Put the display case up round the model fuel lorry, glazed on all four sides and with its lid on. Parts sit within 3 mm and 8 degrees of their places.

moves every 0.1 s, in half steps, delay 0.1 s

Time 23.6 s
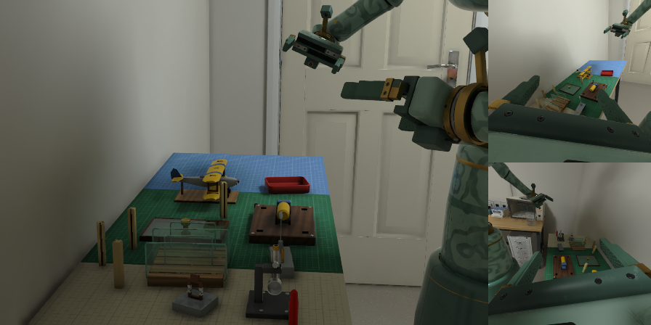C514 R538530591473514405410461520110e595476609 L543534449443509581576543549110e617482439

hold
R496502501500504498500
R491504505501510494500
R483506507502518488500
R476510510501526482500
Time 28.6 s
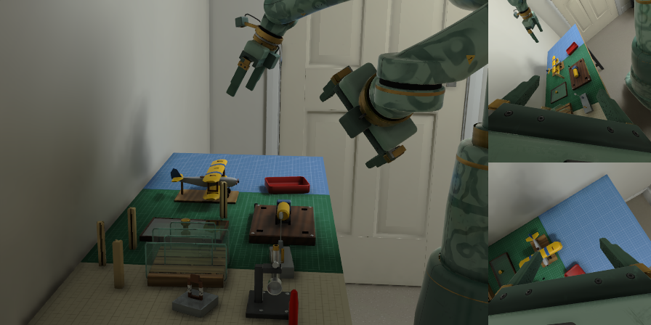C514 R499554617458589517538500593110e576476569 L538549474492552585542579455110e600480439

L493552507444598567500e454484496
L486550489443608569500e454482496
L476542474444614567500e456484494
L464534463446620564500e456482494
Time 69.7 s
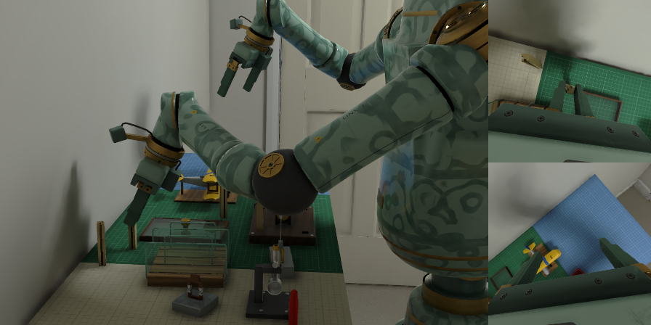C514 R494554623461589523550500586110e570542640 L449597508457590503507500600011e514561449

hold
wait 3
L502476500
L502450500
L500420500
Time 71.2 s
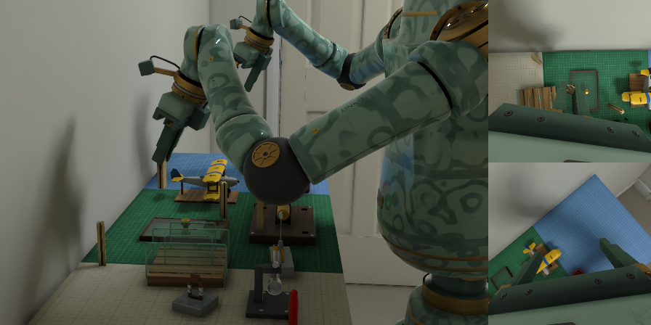C514 R494554623461589523550500586110e570542640 L465569511460590516538500593012e511556445

L570502510500538498500
L570502510500540498500e512518484
L570502510500540500500e512518486
L570502510500538500500e512514488
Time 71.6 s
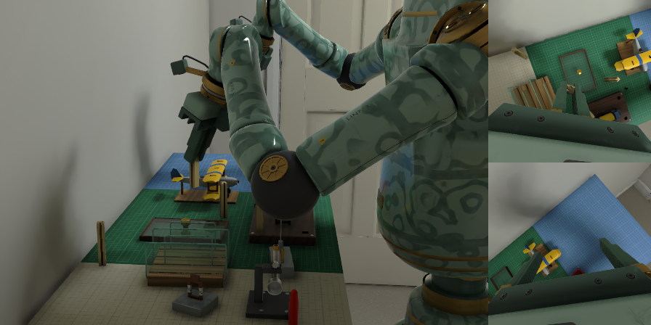C514 R494554623461589523550500586110e570542640 L479569513466590527562500578012e513559441

L570502510500538498500e510510488
L572502510500540498500e510510490
L572500510500540498500e508510494
L570500510500540498500e508510496
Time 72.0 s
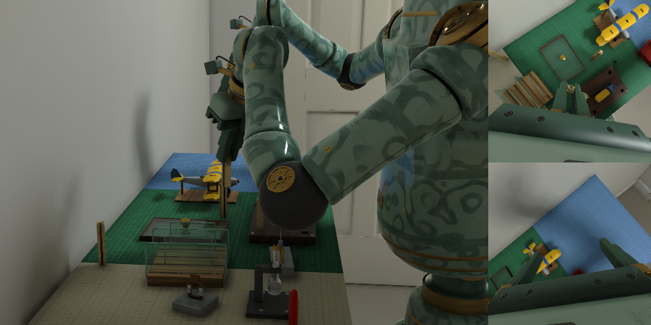C514 R494554622461589523550500586110e570542640 L496569515476590536584500555012e516563438

L572500508500540498500e508508498
L572500508500540500500
L570500508500540500500
L570500508500538498500
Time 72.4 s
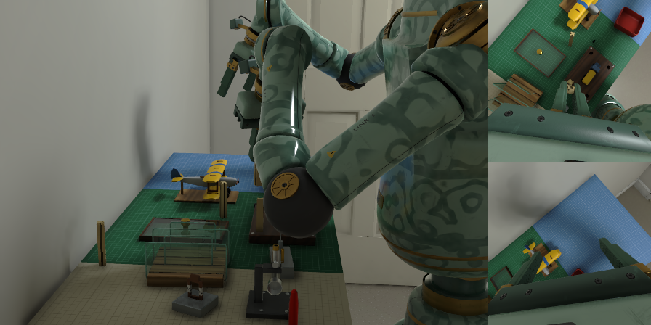C514 R494554623461589523550500586110e570542640 L510569517487590542596501528012e518565437

L570500508500538498500e504508508
L568504508500538500500e508514512
L566512506500536500500e514520512
L554532504500528500500e534536509
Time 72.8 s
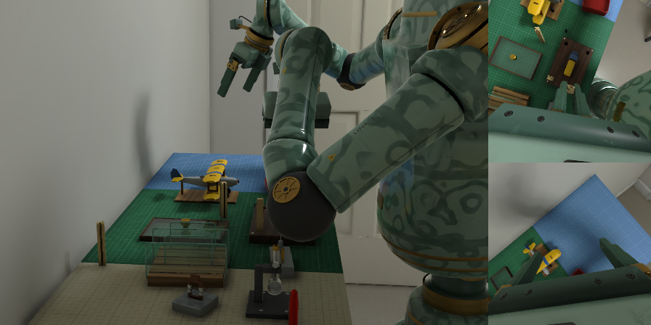C514 R494554623461589523550500586110e570542640 L525570518499590544600501501012e520567439

L536552503500520498500e556554504
L520564501e570562500
L508564500500504500500e574558498
L500558498e570548500
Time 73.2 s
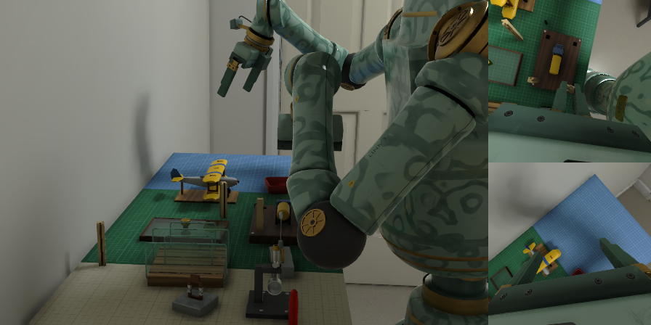C514 R494554622461589523550500586110e570542640 L530582519504590544600500491012e533579440

L500548498e560536502
L502528500e534520501
Le512506502
hold
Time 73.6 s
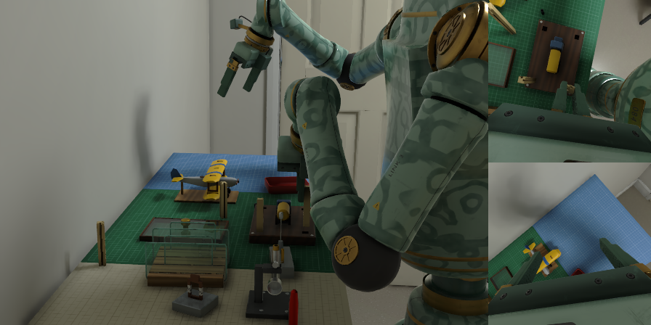C514 R494554622461589523550500586110e570542640 L530589519504590544600500491012e541584440

hold
hold
hold
L500500498
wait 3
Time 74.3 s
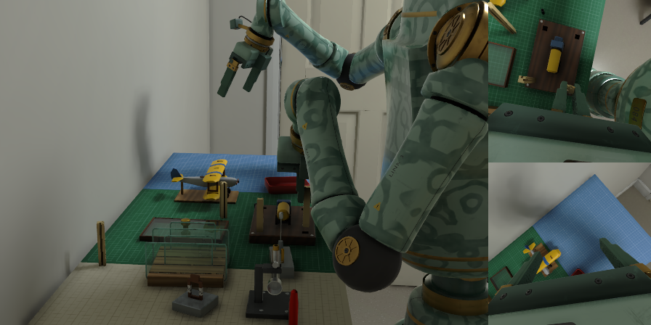C514 R494554623461589523550500586110e570542640 L530589519504590544600500491012e542584440

hold
hold
L500498502
hold
L502498500
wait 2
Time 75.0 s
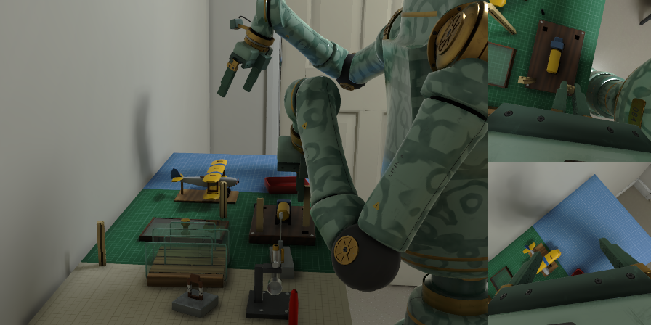C514 R494554622461589523550500586110e570542640 L530589519504590544600500491012e541584440

hold
L500504498
L500508498
L500510498498500500500
L500510498
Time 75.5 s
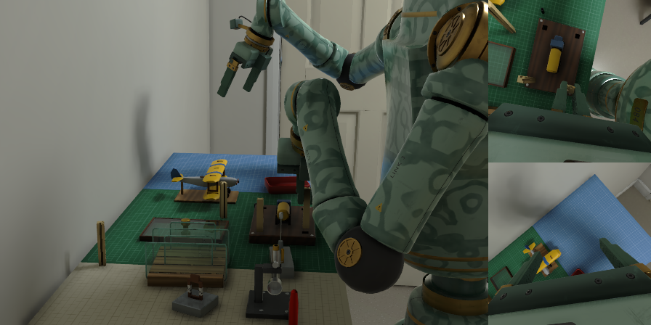C514 R494554622461589523550500586110e570542640 L530590518504590543600500491012e542585440

L500510498
L502510498
L502510498
L500510500
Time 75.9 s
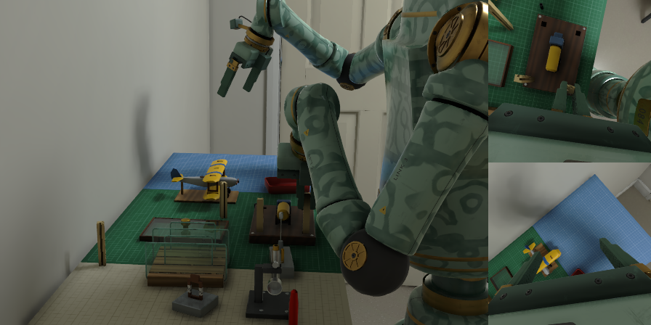C514 R494554623461589523550500586110e570542640 L530592518504590543600500491012e544586439

L502512500500500500500e520508503
L502512500e520508503
L502510498e516506502
L502510498
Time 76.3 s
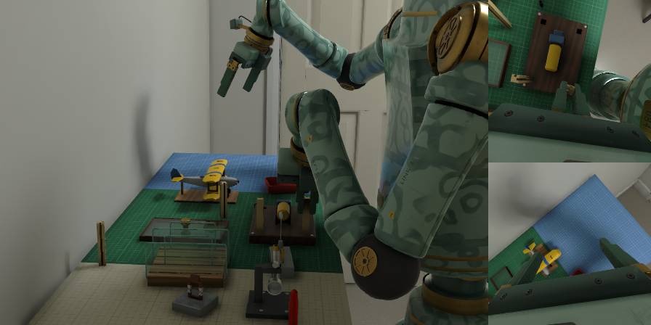C514 R494554623461589523550500586110e570542640 L530595518503590543600501491012e549588440

hold
hold
hold
L502500500498500500516
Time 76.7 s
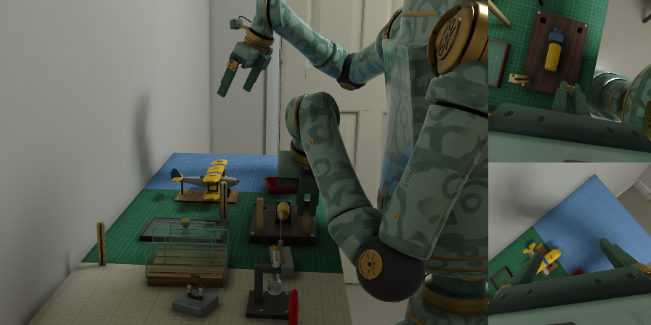C514 R494554623461589523550500586110e570542640 L530595518503590544600501491012e550588440

hold
hold
hold
hold
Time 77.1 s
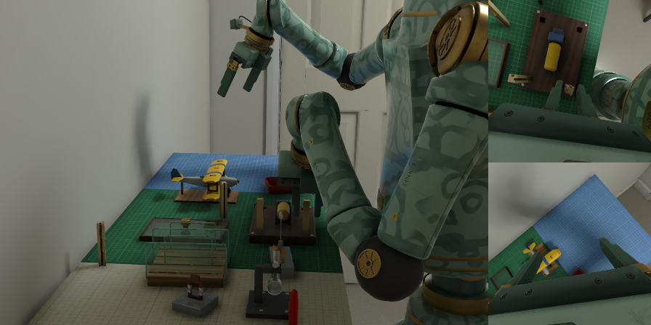C514 R494554623461589523550500586110e570542640 L530596518503590543600501491028e549588440

hold
hold
L500496500
L500478500
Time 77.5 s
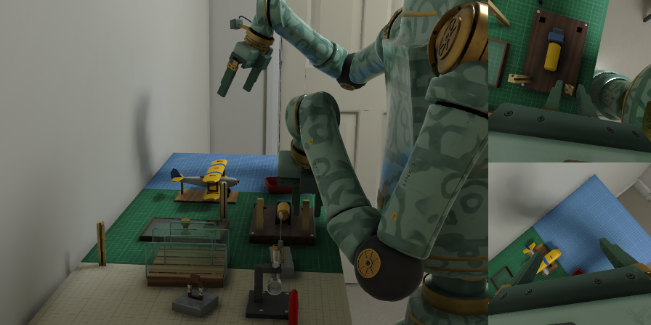C514 R494554623461589523550500586110e570542640 L530596518503590543600501491028e549588440

L498456502502500500508
L484438514502494500500
L465434529500488500500e415454531
L442452548500480500500e436462552
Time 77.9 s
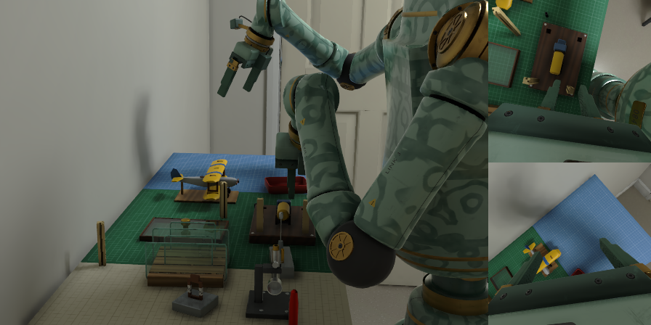C514 R494554622461589523550500586110e570542640 L527586520502590543600501494036e539583441

L426474564500476500500e466476567
L420490568500472500500e486486574
L418496570502470500500e496488576
L418500570502470502500e500486576
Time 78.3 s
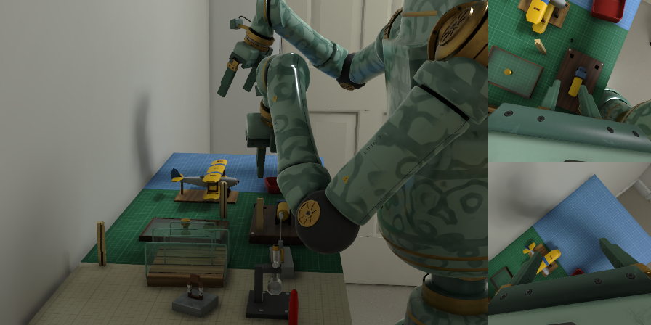C514 R494554623461589523550500586110e570542640 L510581535494590542599500515036e529576458

L418500568502472502500e498480574
L420502566500472502500e494472568
L424504562502474502500e480464549
L449518540502482502500e477472517
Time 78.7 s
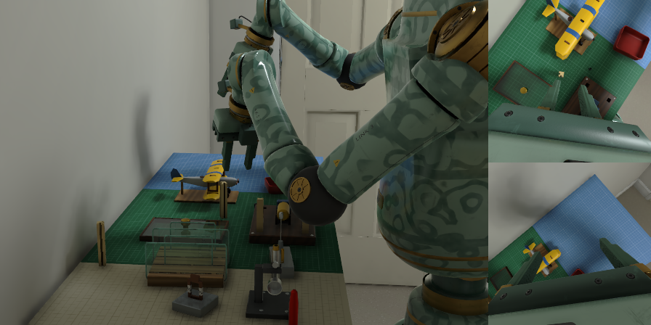C514 R494554623461589523551500586110e570542640 L493581550486590540594500534036e527570472

L475532517e490494496
L492524504502496502500
hold
L500500500500500502500
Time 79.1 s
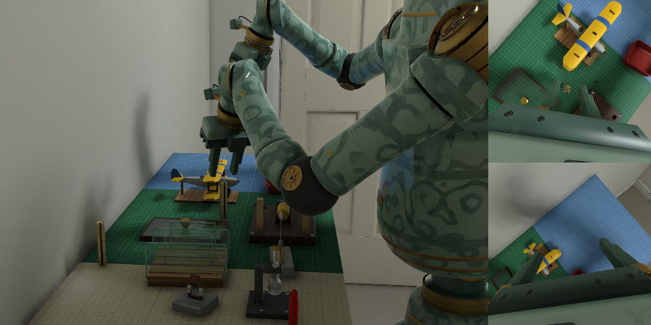C514 R494554622461589523550500586110e570542640 L489586552484590540592500538036e525569471

hold
hold
hold
hold
L502516496
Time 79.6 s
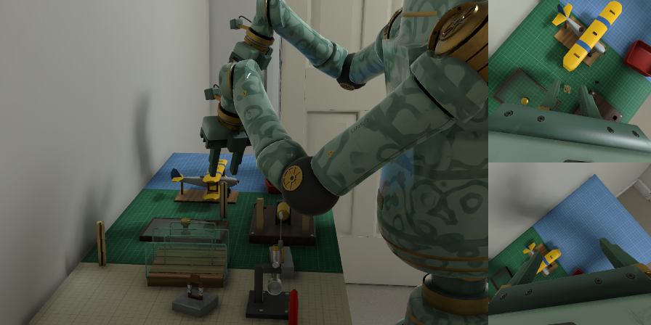C514 R494554623461589523550500586110e570542640 L489586552483590540592501538036e526569471

L504530492502502500500
L502536492
L502536496
L502532500
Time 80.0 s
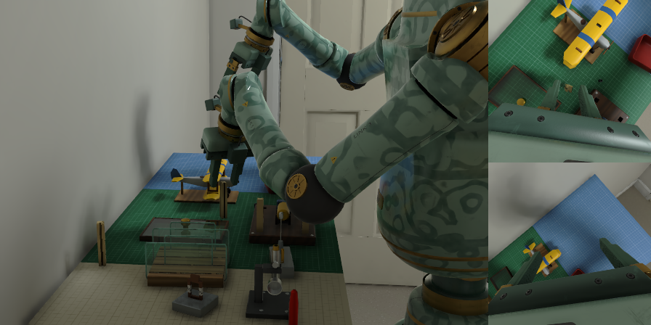C514 R494554622461589523550500586110e570542640 L490592551483590541593500537036e527571469

L502528500
L500516498
hold
hold
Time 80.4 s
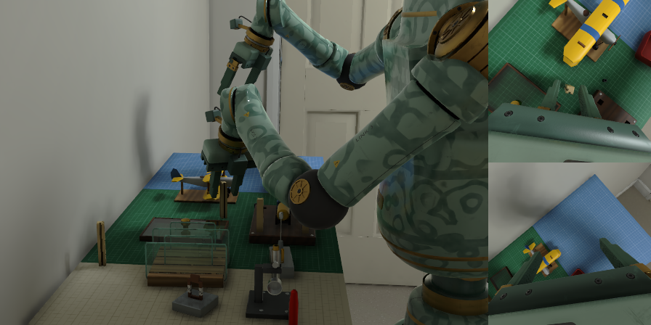C514 R494554623461589523550500586110e570542640 L490597551483590541593500537036e528573467

L500498500500500500464
hold
hold
hold
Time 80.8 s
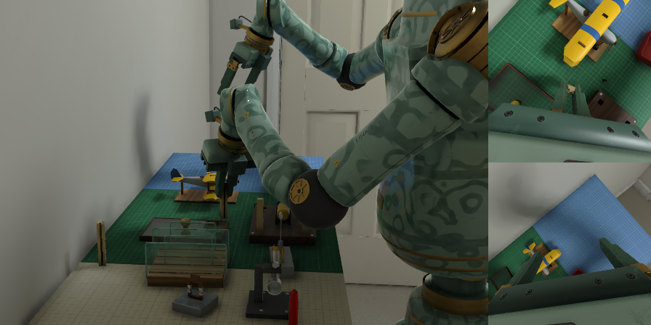C514 R494554623461589523550500586110e570542640 L490597551483590541593500537011e528573468

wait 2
L502478500
L502452500
L500424500e483476520
L504410500e479470525
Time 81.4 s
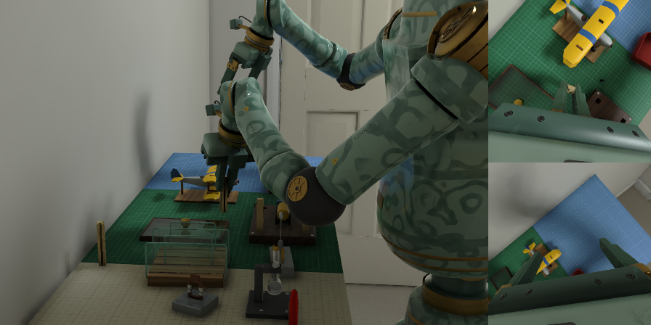C514 R494554623461589523550500586110e570542640 L490590551483590541593500537011e526570469

L522406503500508500500e473464519
L546416501500516500500e462458499
L576440502500524500500e470468491
L600472503498530498500e488490494
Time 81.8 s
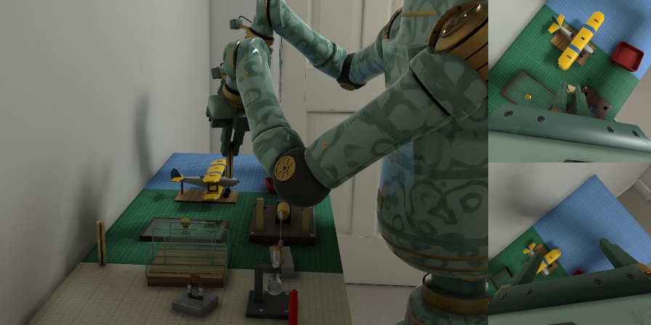C514 R494554623461589523550500586110e570542640 L494573551485589542595501532011e521564471

L610490503498534498500e502504498
L612500503498536498500e506508502
L610508503500536496500e512514502
L600520501500532496500e520520505
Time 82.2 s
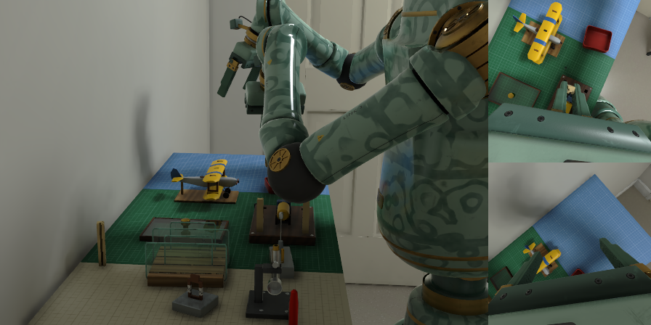C514 R494554623461589523550500586110e570542640 L519569552497590544600501506011e521564471

L574538500500522498500e532534501
L548554501500514498500e542544495
L522562501500508500500e546546489
L508562498e544542487
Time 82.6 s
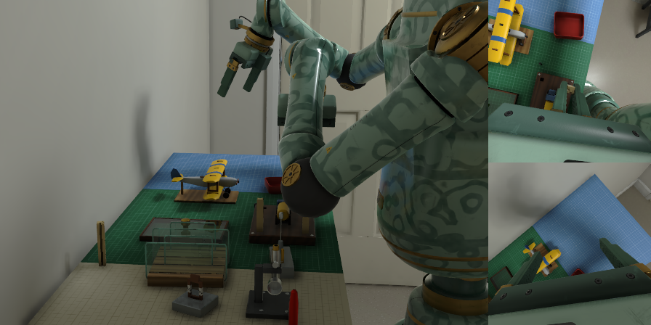C514 R494554623461589523550500586110e570542640 L532576552504590544600500492011e527570470

L502556498e538536485
L500546498e530526487
L500526498e518514493
hold
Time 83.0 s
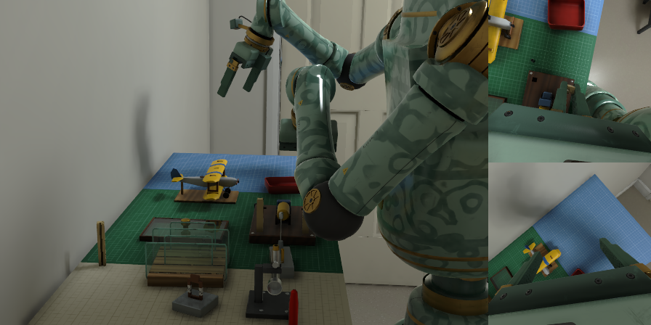C514 R494554623461589523550500586110e570542640 L533589552504590544600500491011e536578467

hold
hold
hold
L502500500
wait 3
L500500500
L500504500500500498500
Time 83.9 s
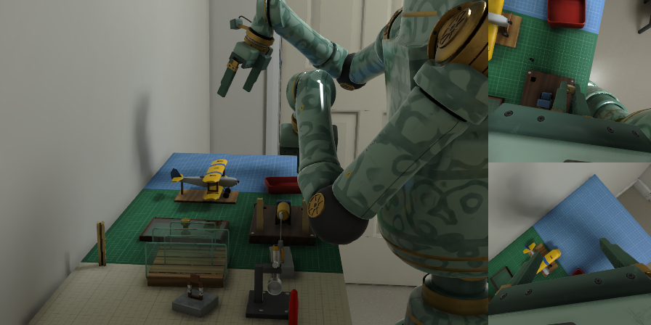C514 R494554623461589523550500586110e570542640 L533590552504590544600500491011e536579467

L500508502
L498510502
L500510500
L500510498
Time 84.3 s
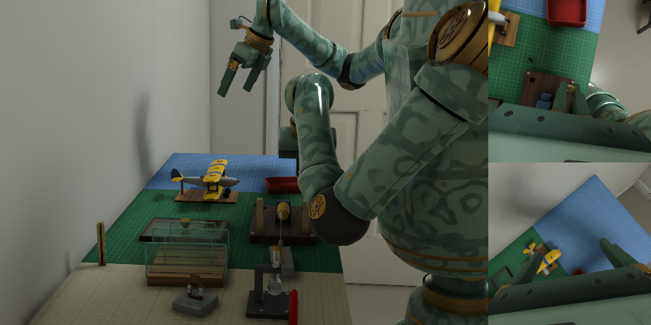C514 R494554623461589523550500586110e570542640 L533592552505590544600499491011e537579467

L500510500
L500510500
L502510500500500498500
L502510500
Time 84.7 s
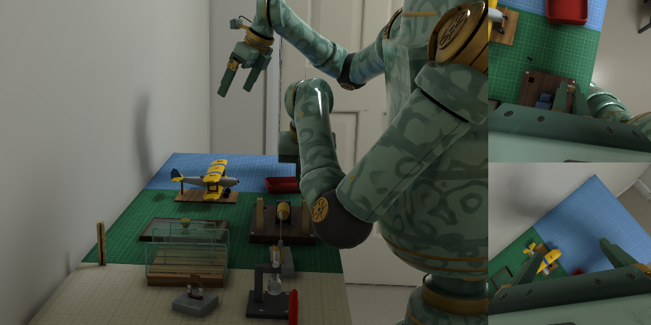C514 R494554622461589523550500586110e570542640 L533594552505590544600499491011e537580466

L502510500
L502510500
L502508500
hold
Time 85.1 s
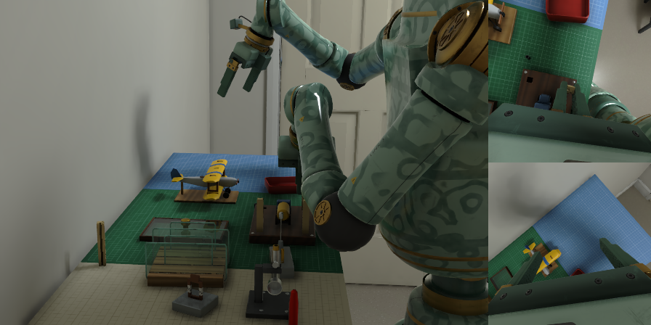C514 R494554622461589523550500586110e570542640 L532596552505590544600499491011e538581465

hold
L500500500500500500500
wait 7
L500500500500500500517
hold
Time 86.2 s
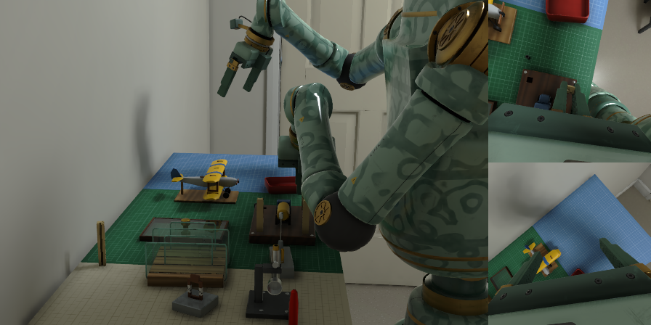C514 R494554623461589523550500586110e570542640 L532596552505590544600499491028e538581465

hold
hold
hold
hold
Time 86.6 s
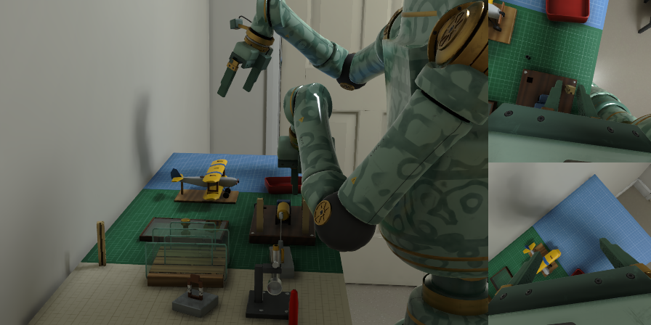C514 R494554623461589523550500586110e570542640 L532596552505590544600499491028e538581465

hold
hold
L502480500
L500458498498498500507
L488438492500492500500
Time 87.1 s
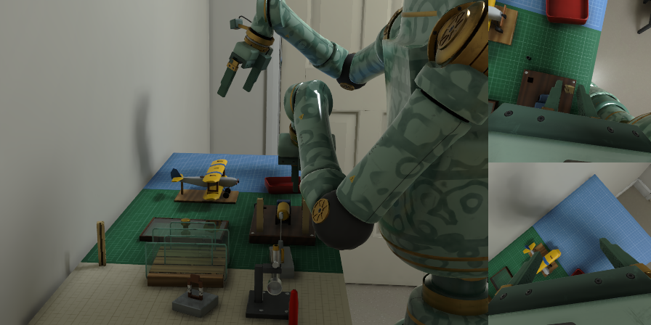C514 R494554623461589523550500586110e570542640 L533593552505590544600499491030e537580466

L473430483502484502500e460470503
L453448473502476504500e468480487
L441474464504468504500e481494473
L433490460504464504500e491502464
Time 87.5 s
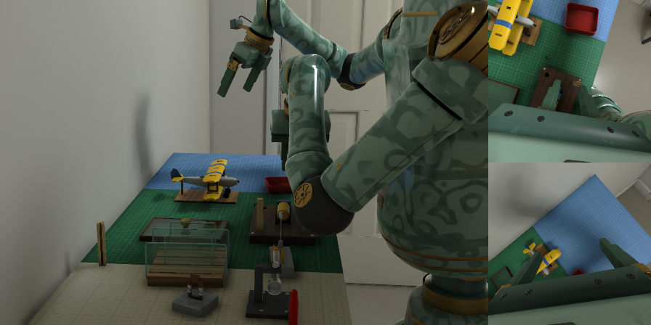C514 R494554623461589523550500586110e570542640 L524581547496589545600501508035e529575464

L433496458504464506500e497506464
L435498458504464506500e501506466
L435500458504464506500e501506468
L433500458504462506500e499504470
